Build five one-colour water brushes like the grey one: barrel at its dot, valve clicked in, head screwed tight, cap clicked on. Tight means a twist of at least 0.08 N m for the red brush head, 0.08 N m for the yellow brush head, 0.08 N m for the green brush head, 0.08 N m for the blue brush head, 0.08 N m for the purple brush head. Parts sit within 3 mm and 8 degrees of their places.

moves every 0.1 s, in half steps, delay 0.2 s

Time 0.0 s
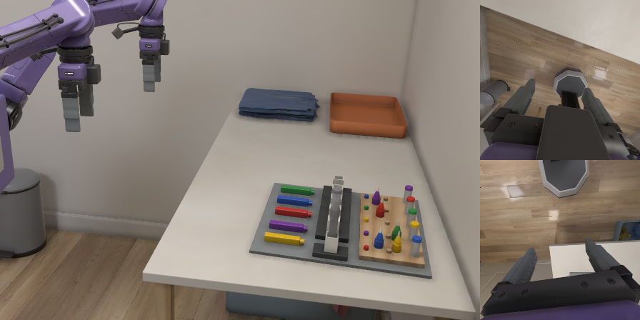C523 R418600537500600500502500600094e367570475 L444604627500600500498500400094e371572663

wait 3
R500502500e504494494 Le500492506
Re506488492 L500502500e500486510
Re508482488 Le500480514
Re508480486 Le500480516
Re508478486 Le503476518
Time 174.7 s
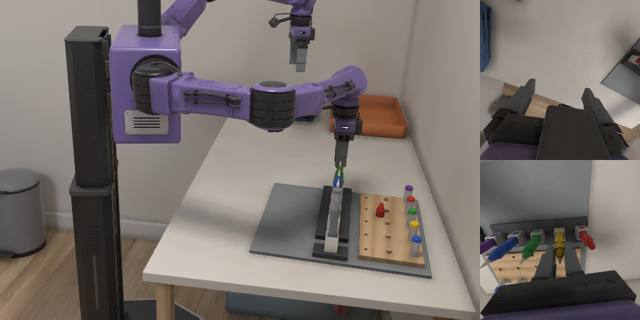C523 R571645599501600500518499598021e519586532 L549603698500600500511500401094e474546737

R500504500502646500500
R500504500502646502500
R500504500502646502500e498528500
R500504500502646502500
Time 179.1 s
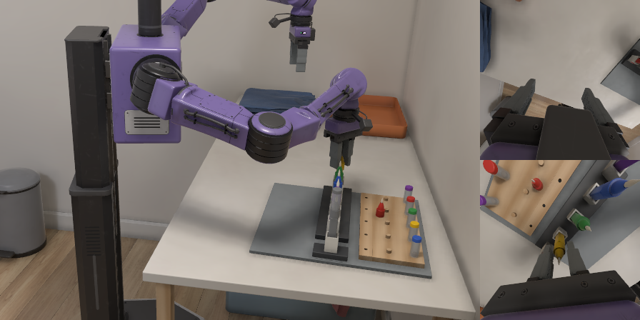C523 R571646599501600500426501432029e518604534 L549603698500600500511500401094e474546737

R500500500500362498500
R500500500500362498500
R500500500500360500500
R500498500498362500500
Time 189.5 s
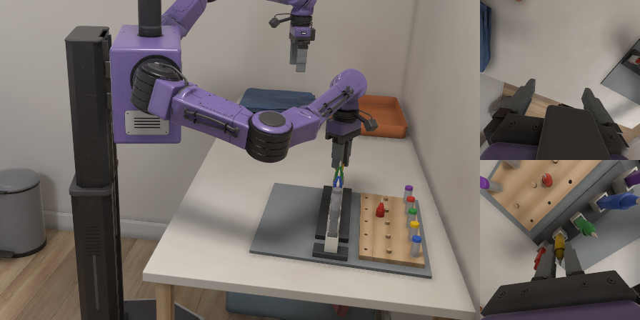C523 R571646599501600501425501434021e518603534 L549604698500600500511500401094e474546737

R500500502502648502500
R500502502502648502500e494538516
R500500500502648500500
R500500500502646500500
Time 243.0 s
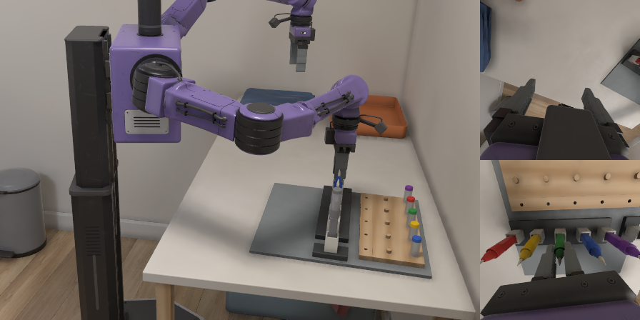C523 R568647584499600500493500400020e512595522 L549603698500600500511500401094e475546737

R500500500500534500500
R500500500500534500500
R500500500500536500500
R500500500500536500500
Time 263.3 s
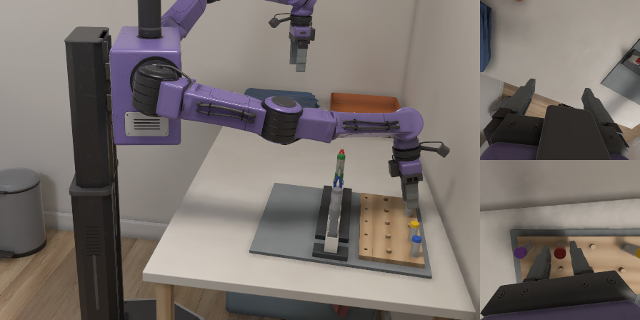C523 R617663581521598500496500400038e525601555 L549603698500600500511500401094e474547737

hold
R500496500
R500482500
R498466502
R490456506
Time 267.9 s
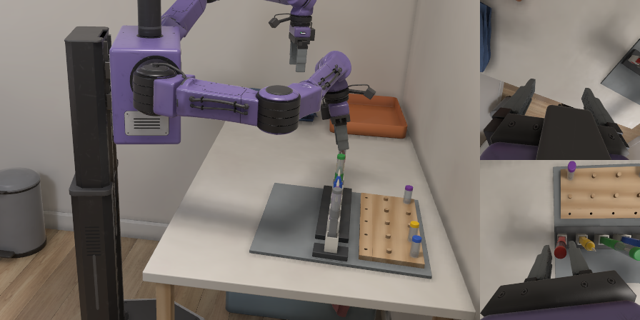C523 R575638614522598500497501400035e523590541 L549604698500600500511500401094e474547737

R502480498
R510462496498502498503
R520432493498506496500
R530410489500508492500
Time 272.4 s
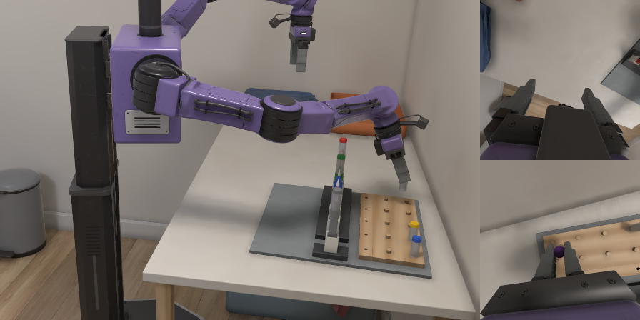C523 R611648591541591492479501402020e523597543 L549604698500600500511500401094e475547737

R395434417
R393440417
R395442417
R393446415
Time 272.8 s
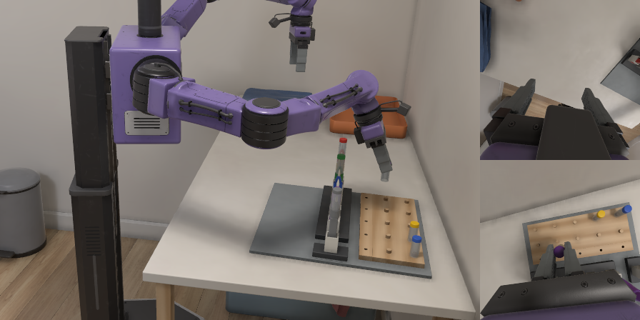C523 R595638579541591492479501402020e515593526 L549603698500600500511500401094e475547737

R391452415
R393460417
R400472423
R422484438
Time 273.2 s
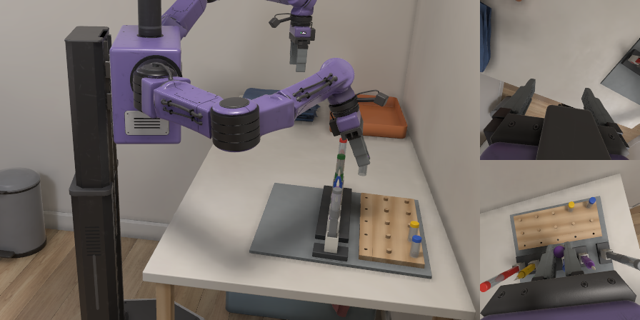C523 R574628563541591492479501402020e496588505 L549603698500600500511500401094e475547737

R445496456
R471502475
hold
hold
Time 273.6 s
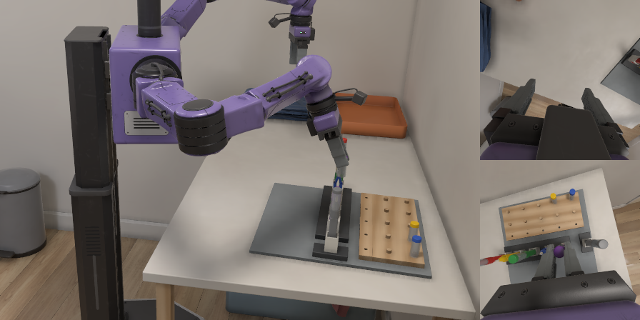C523 R563626554540591492479501402020e483587498 L549603698500600500511500401094e475547737

hold
hold
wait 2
R498506500
R498516500
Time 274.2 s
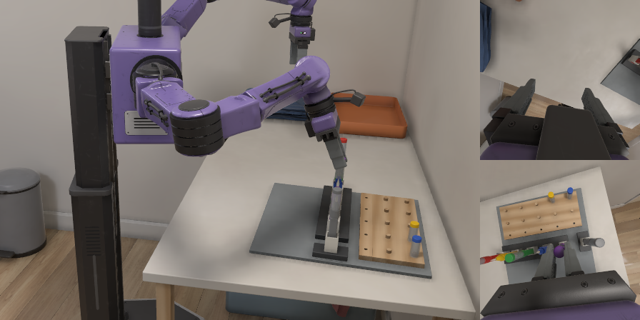C523 R563626553540591492479501402020e483587498 L549603698500600500511500401094e474547737

R498532500
R500542500
R500548500
R500544500
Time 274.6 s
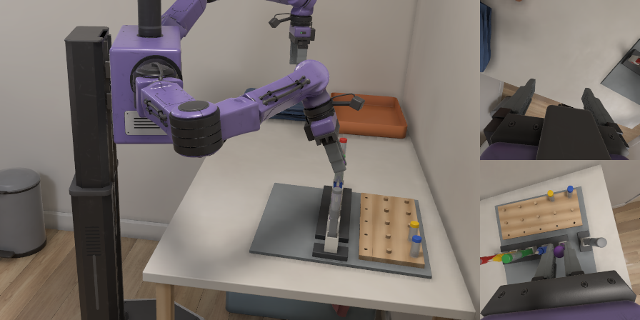C523 R563630553540591492479501402020e482588498 L549603698500600500511500401094e474547737

R500536500
R498530500
R498524500
R498528500
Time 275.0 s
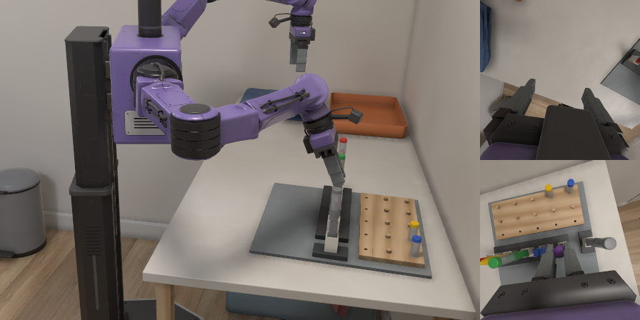C523 R563636553541591492479501402020e482589498 L549603698500600500511500401094e475547737

R502530498
hold
hold
R500526498
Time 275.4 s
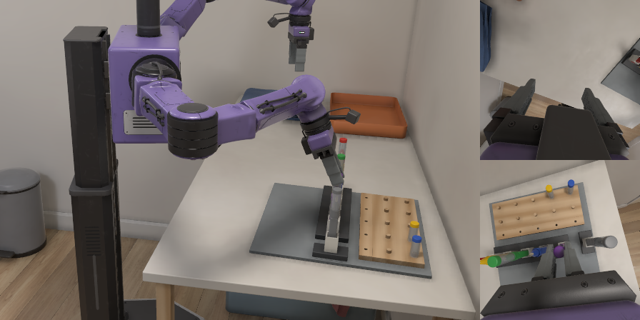C523 R563637554542590492479501402020e482589498 L548603698500600500511500401094e475547737

hold
R500524498
R500512498500500504500
R500502498500500502515
R500500500500500500500
hold
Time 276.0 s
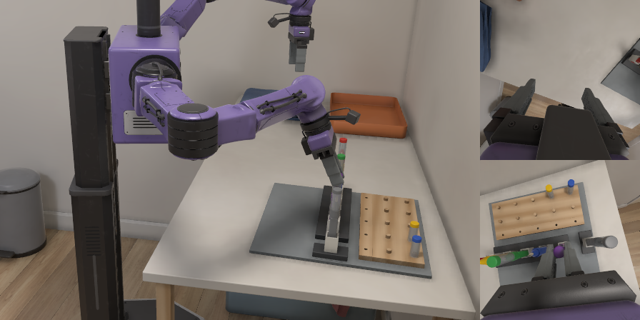C523 R562637554542591491479500402033e481589498 L549604698500600500511500401094e474547737

hold
R498492500
R502480498500500504500
R508460494502500508500
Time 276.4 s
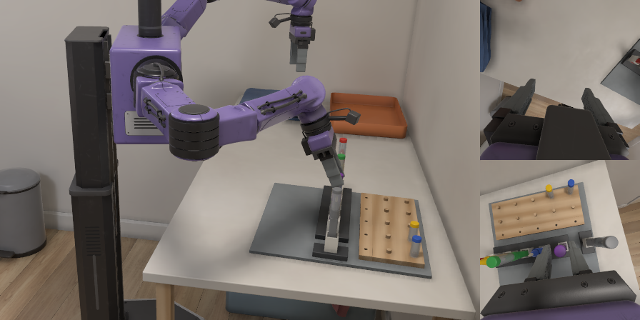C523 R562637554542590491479500402035e481589498 L549603698500600500511500401094e474547737

R516430490502500512503
R526410485502500512500e528486511
R547414475502500512500e541490519
R569440462502502512500e547490525
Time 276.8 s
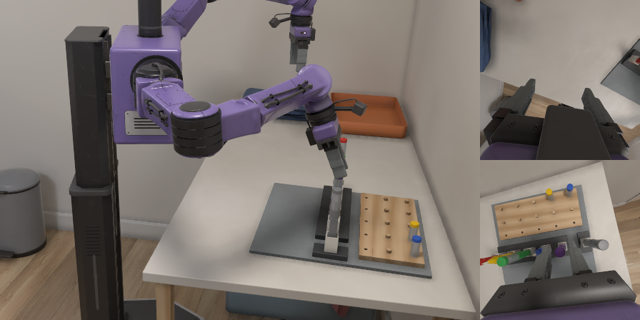C523 R565627552537593492479500402035e484587499 L549603698500600500511500401094e475547737

R591488451502502512500e551496528
R600528445502500510500
R600566445502500510500
R594584447502500510500
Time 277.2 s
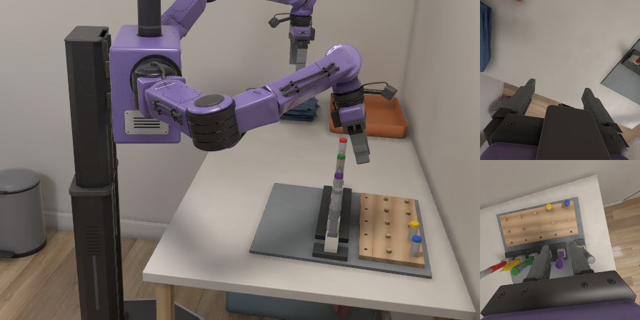C523 R576620546531595494478501402038e490586502 L549603698500600500511500401094e474546737

R587598449500500510500
R583604454500500510500
R577608456500500508500
R569606462500500506500
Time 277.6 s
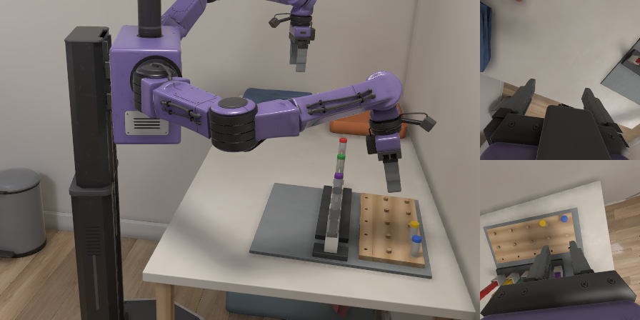C523 R594636536523597496479501402038e502589510 L549603698500600500511500401094e474547737

R551586468
R535562479500500500500
R518532489
R508516496
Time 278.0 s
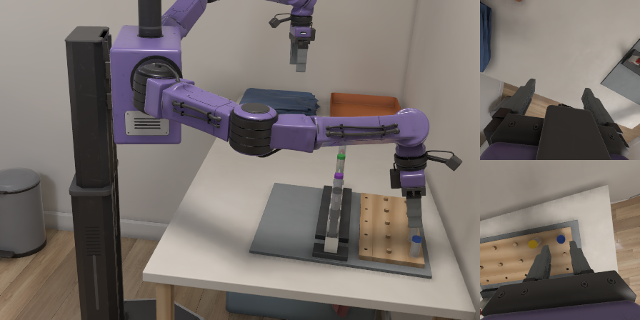C523 R603651530519598496479500402038e509593518 L549604698500600500511500401094e474547737

hold
hold
hold
hold
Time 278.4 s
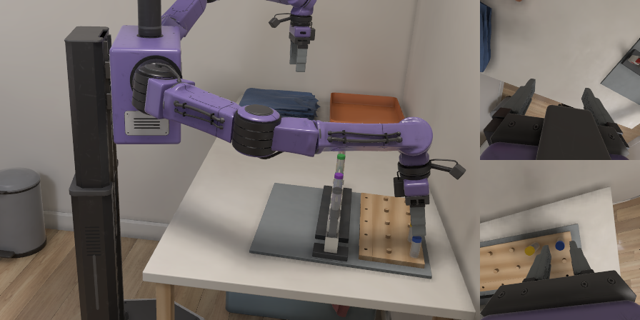C523 R605654529520598496479501402038e511595520 L549603698500600500511500401094e474547737

hold
R502520500
R504540502498500500500
R504552502
R502546502
R500530500
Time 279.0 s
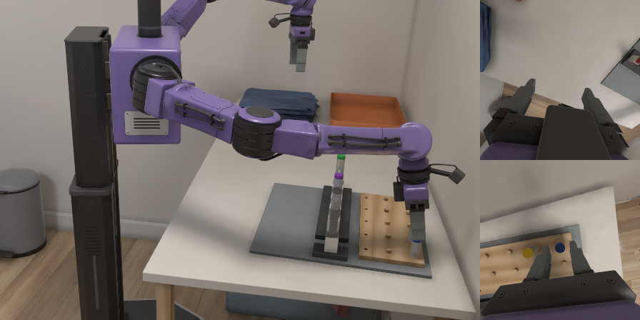C523 R605658529520598496479500402038e511596521 L549603698500600500511500401094e474547737

R498516500500500498462
R500504500
hold
hold
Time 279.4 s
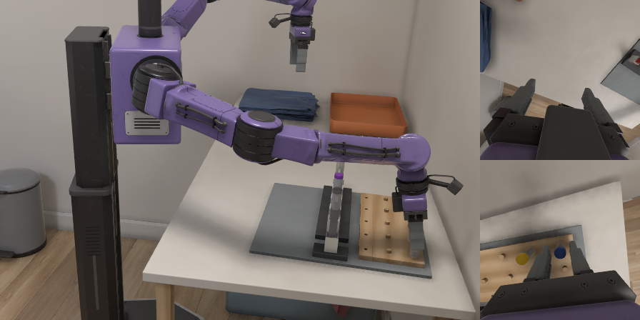C523 R606663530520598495479500402022e512599522 L549603698500600500511500401094e474547737

R500496500
R500482500
R498466502
R490456508e490490486
R481454519
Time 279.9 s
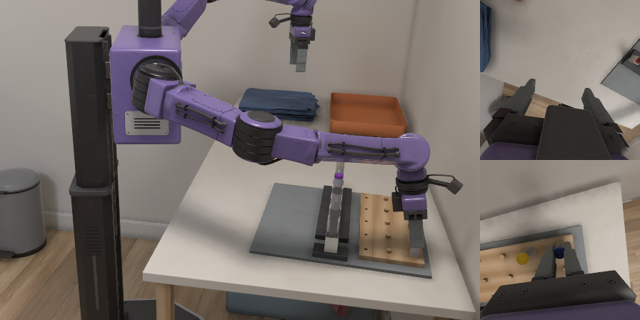C523 R606663530521598495479500402020e512599521 L549604698500600500511500401094e474547737

R461442535
R446428552
R430414566
R420410576
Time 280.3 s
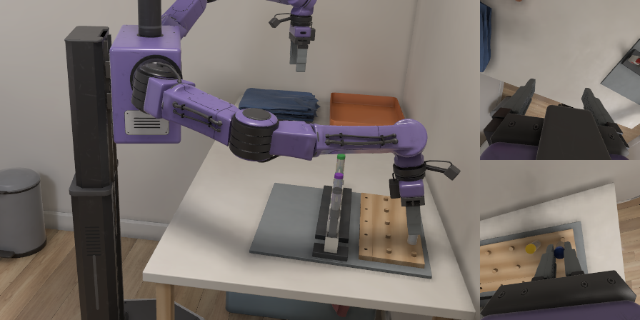C523 R603654532521598495479500402020e509596518 L549603698500600500511500401094e475546737

R414410583
R412414585
R411420587
R411428587
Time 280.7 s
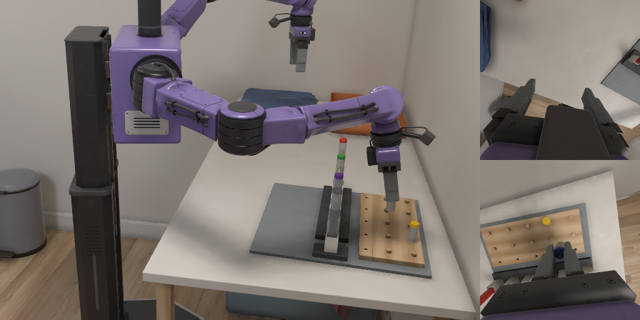C523 R590639545522597495479500402020e503590511 L549603698500600500511500401094e475546737

R410446585
R416468579
R434492562
R457508543
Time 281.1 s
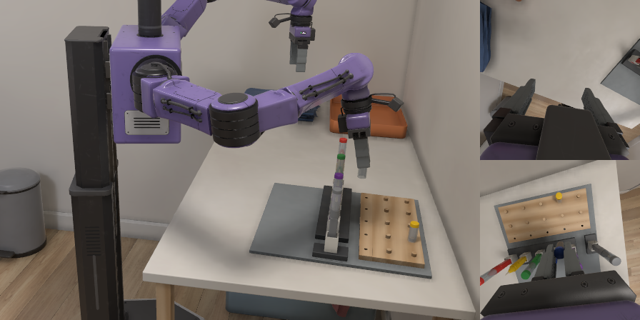C523 R573626561522598495479500402020e500585508 L549603698500600500511500401094e475546737

R479512523e504512502
hold
hold
hold
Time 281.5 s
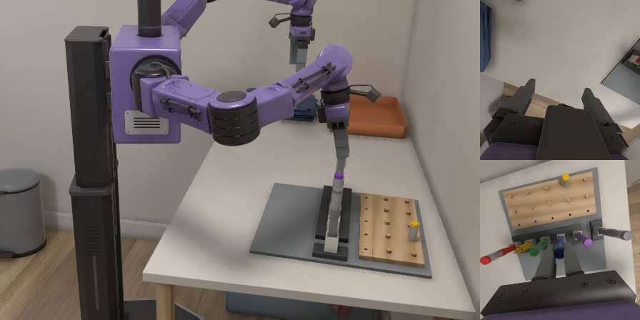C523 R566626568521598495479500402020e500586508 L549603698500600500511500401094e475546737

hold
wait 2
R500510500
R498522500502500502500
R498540500
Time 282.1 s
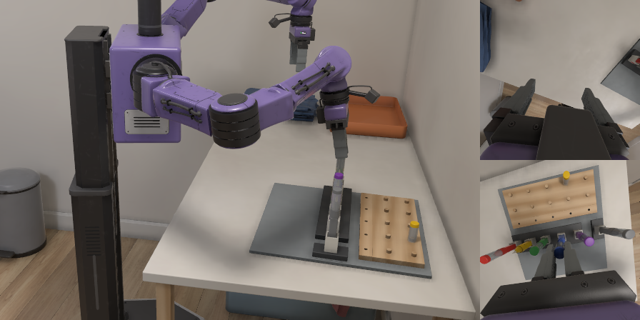C523 R566626569521598495479500402020e500587509 L549604698500600500511500401094e475546737

R498552498
R500556498
R500548500
R500536500
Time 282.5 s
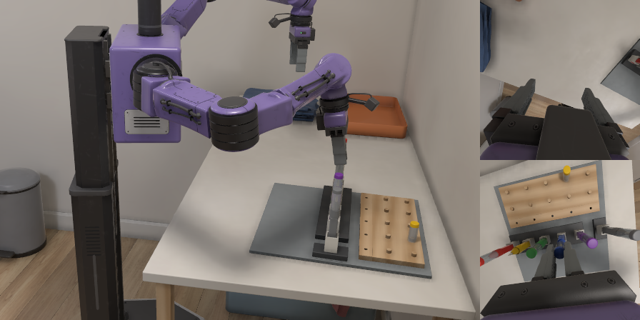C523 R566632569520598496479500402020e500589508 L549603698500600500511500401094e475546737

R496528500
R498528500
hold
R502528498
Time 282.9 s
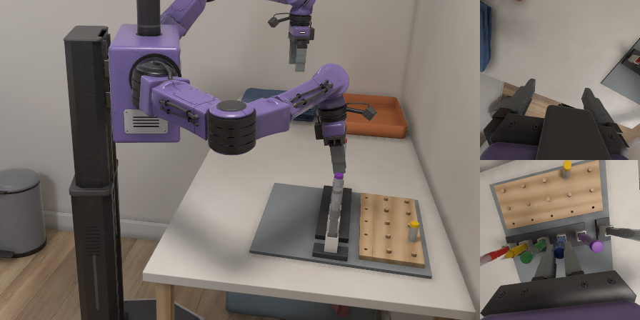C523 R565637569521598496479501402020e499590508 L548603698500600500511500401094e475546737

hold
R500526498
R500524498
R500512498500500502500
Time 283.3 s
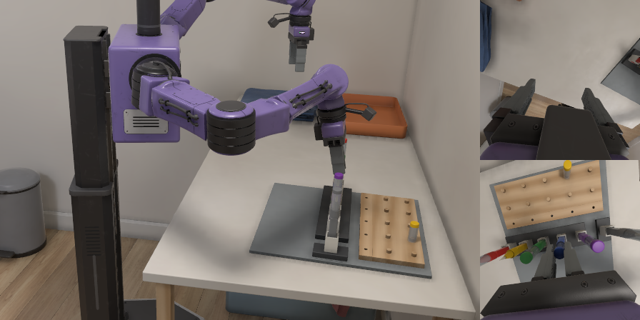C523 R565637569522598496479501402020e499590508 L548603698500600500511500401094e475546737

R500502500500500502515
R500500500
hold
hold
R498494500
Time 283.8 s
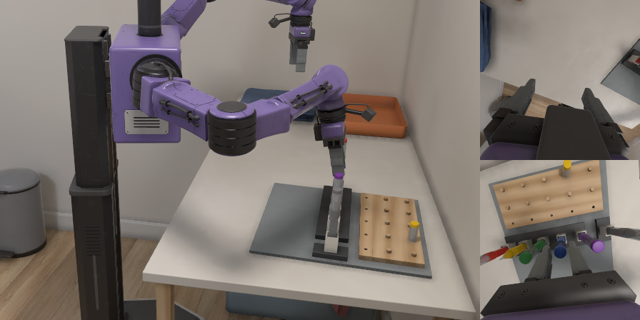C523 R565637569521598496479501402035e499590508 L549604698500600500511500401094e475546737

R498480498
R502462496
R512438490500500502503
R526424483
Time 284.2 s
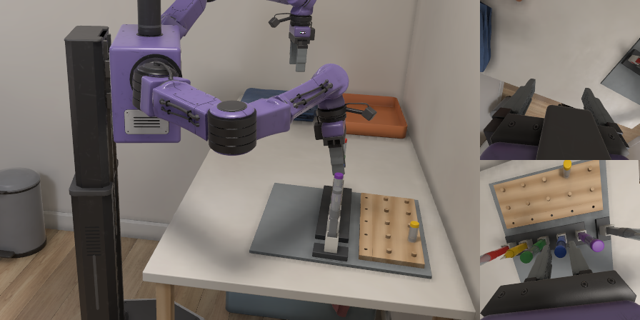C523 R565636569521598496479501402035e499590508 L549603698500600500511500401094e475546737

R551434470
R577460460
R597500449
R606530447
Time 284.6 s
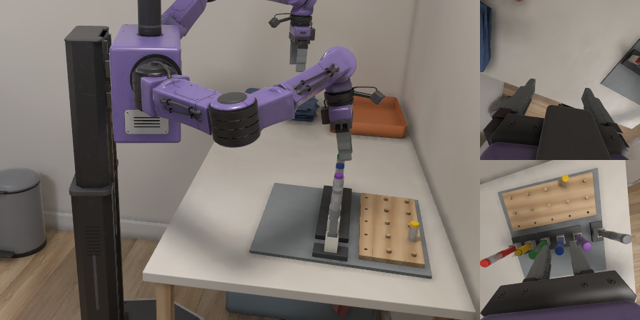C523 R569625566520598496479501402038e500585509 L549603698500600500511500401094e475546737

R607554449e539524537
R605568451
R597580455
R591588459
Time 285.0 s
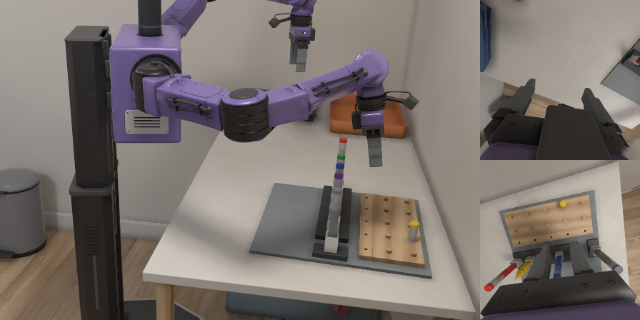C523 R589628556519598496479501402038e508587516 L549604698500600500511500401094e474547737

R579596466
R565598470
R545584479
R528562487
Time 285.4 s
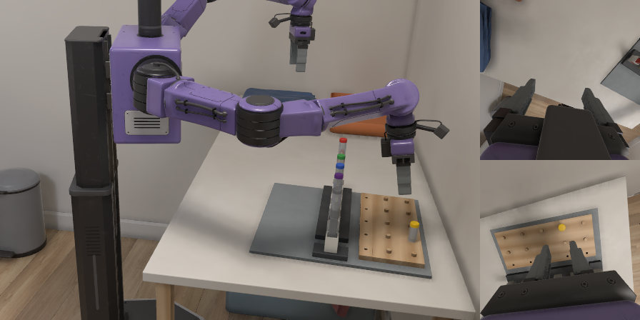C523 R602641550519598496479501402038e513591523 L549603698500600500511500401094e474547737

R514534496
hold
R500504500
hold
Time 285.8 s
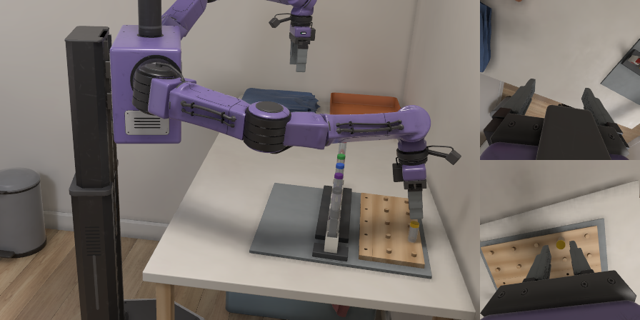C523 R609654547520598496479500402038e517596529 L549603698500600500511500401094e475547737

hold
hold
hold
R502520500500498500500
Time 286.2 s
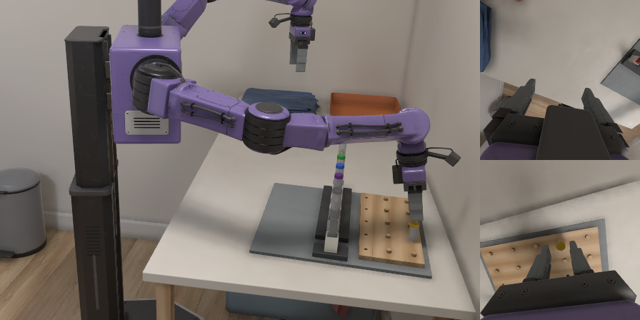C523 R609654547520598496479500402038e517596528 L549603698500600500511500401094e475547737

R502540498
R502554498
R502546500
R500530502
R500514500
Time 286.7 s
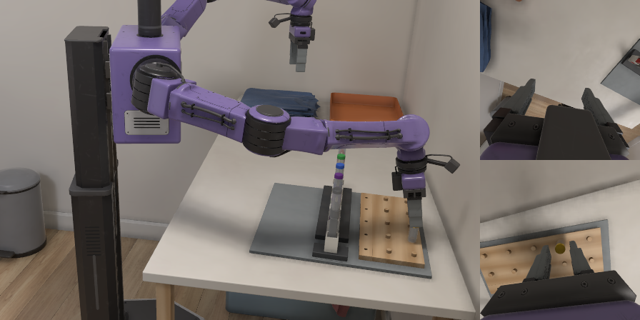C523 R609659546520598496479500402038e517598529 L549603698500600500511500401094e475547737

hold
hold
hold
R500500500500500500462
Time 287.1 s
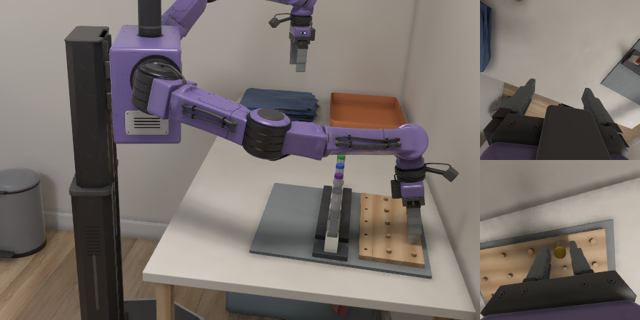C523 R609663547520598496480500402038e517600530 L549603698500600500511500401094e475547737

hold
hold
hold
R500492500
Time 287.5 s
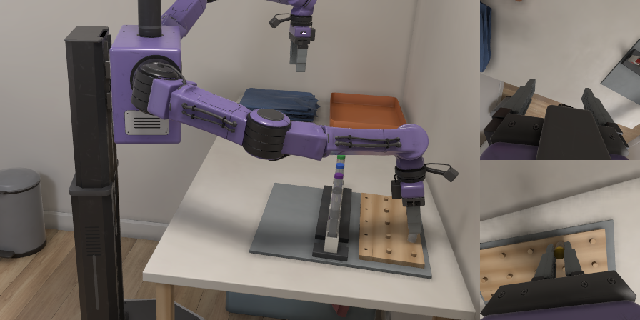C523 R609663547520598496480500402020e517600530 L549603698500600500511500401094e475547737

R500474500
R496462506
R488458514
R477454533
R464442551
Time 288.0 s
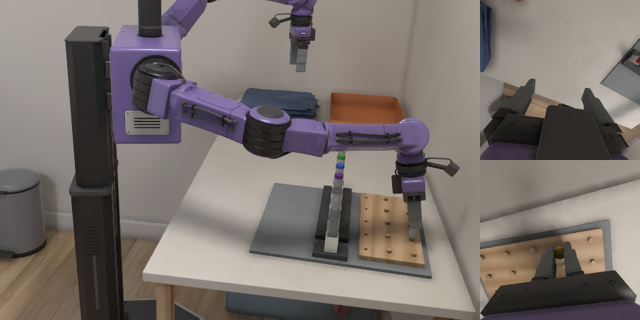C523 R609659547520598496479500402020e517599529 L549604698500600500511500401094e475547737

R450428570e487476474
R440422580e489474478
R435420588e494474486
R435422590
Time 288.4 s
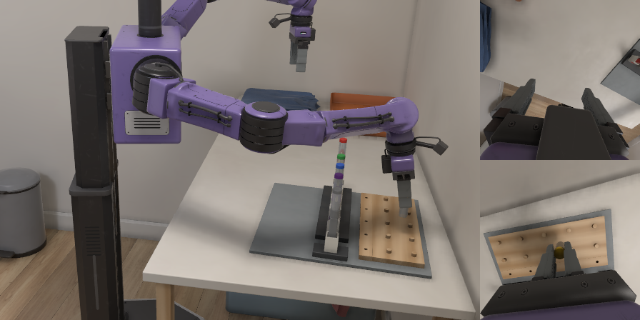C523 R603649556521598496480501402020e515595525 L549604698500600500511500401094e475547737

R433426594
R431428596
R429434598
R429438600
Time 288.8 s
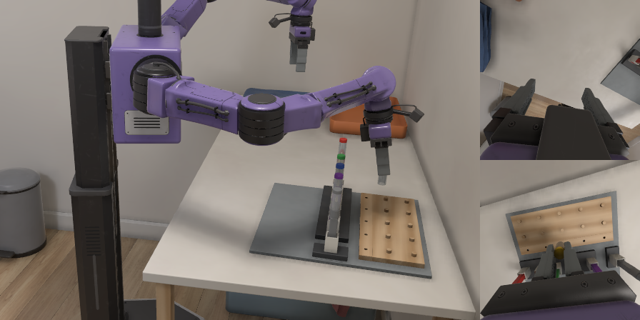C523 R591635572521598496479500402020e514590523 L549603698500600500511500401094e475546737

R429452598
R433470594
R442492580
R460506557
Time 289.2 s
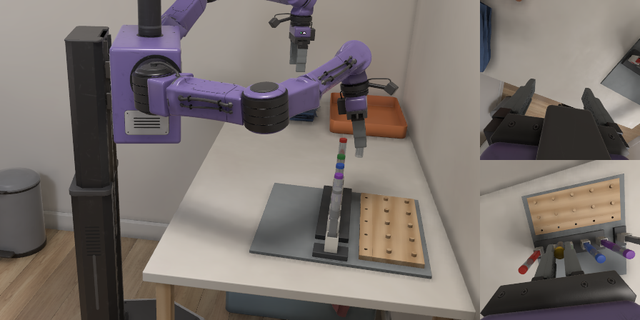C523 R578625591521598496479500402020e516584527 L549603698500600500511500401094e475546737

R475512533
R488510514
hold
hold
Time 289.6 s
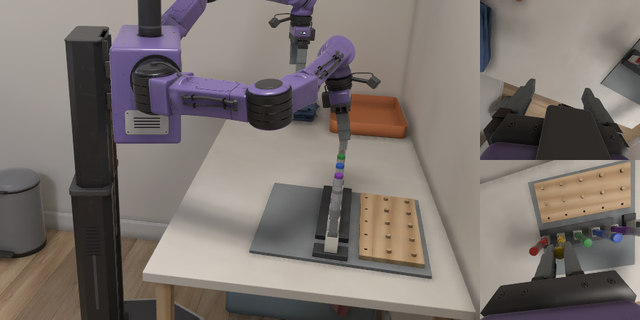C523 R572626598520598496479500402020e518584530 L549604698500600500511500401094e475546737

R500500500
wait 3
R500506500
R500514500e502516502
R500530500
R500542500
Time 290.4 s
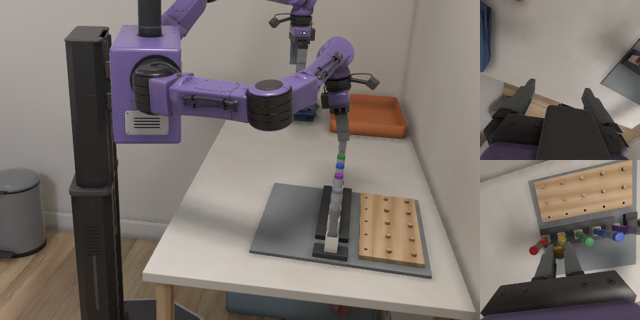C523 R572627599520598496480500402020e518585530 L549603698500600500511500401094e475546737

R500548500
R500544500
R500538500
R500530500
